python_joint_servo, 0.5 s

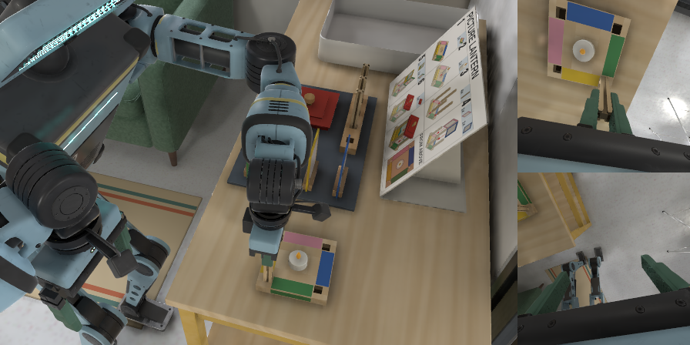R joints 151 59 -89 125 -60 103 -111, 364 -257 292, 0 0 -100, 0 -100 0, 110. L joints 118 8 -88 82 89 -92 83, 519 -16 107, 0 0 -100, 16 -99 0, 15. Torso joints 380. Base. Camera 695 -486 904, -26 61 -75, 92 39 0
right.servo_j([2.630, 1.036, -1.552, 2.175, -1.047, 1.806, -1.936])
right.gripper.move(0.110)
left.servo_j([2.062, 0.143, -1.536, 1.424, 1.554, -1.602, 1.445])
left.gripper.move(0.015)
torso.move(0.380)
base.move(0.000, 0.000, 0.000)

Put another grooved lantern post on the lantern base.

left.servo_j([2.060, 0.144, -1.537, 1.424, 1.550, -1.600, 1.444])
left.gripper.move(0.030)
